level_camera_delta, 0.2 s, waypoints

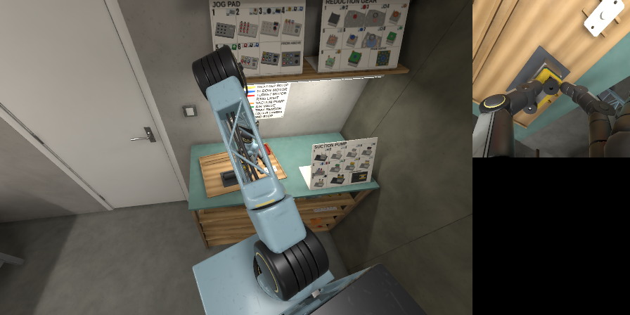R 66 883 747, 0 100 0, 81 -1 -59, 28, tips 0 -27 176, 30 125 157, 0 25 178, -30 124 157. Camera 1916, 0 75 66, 100 0 0

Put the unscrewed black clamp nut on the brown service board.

R500500500500498501481t500505500i500500500m500495500r500500500
